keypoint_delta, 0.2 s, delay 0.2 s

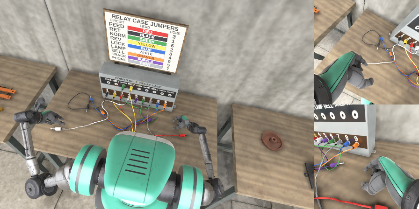R 244 1175 704, -64 77 6, 10 0 100, 23, tips 12 21 122, 19 73 127, 6 44 74, -10 41 63, -22 40 58. L -435 1031 599, 74 67 -1, 43 -48 -76, 28, tips 15 -17 124, 15 -76 125, 6 -43 74, -10 -40 66, -22 -39 59. Base. Camera 2055, 8 80 59, 99 -11 0

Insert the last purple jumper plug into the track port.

R454502520500500492499500501t502500501i497500499m500500500r500499502l500499501 L500500500498502503502498496t500500500i500500500m500499500r500500500l500500500 B500500500
